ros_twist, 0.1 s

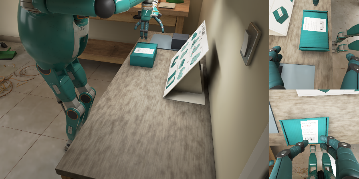R 494 54 972, -2 1 -100, 2 -100 -1, 30, tips 0 -24 146, 12 23 147, -12 23 147. L 487 227 943, 1 -54 -84, -100 -2 1, 126, tips 0 92 134, 12 -90 136, -12 -91 136. Base. Camera 703 -1083 1383, -19 80 -57, 97 24 2

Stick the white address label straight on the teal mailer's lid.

right_twist: {linear: {x: 0.047, y: -0.026, z: 0.057}, angular: {x: 0.00, y: 0.00, z: 0.00}}
right_gripper: {position: 0.030}
right_thumb: {thumb_x: 0.000, thumb_y: 0.000, thumb_z: 0.000}
right_index: {index_x: 0.000, index_y: 0.000, index_z: 0.000}
right_middle: {middle_x: 0.000, middle_y: 0.000, middle_z: 0.000}
left_twist: {linear: {x: -0.003, y: 0.034, z: 0.058}, angular: {x: 0.00, y: 0.00, z: 0.00}}
left_gripper: {position: 0.126}
left_thumb: {thumb_x: 0.000, thumb_y: 0.000, thumb_z: 0.000}
left_index: {index_x: 0.000, index_y: 0.000, index_z: 0.000}
left_middle: {middle_x: 0.000, middle_y: 0.000, middle_z: 0.000}
cmd_vel: {linear: {x: 0.000, y: 0.000}, angular: {z: 0.00}}
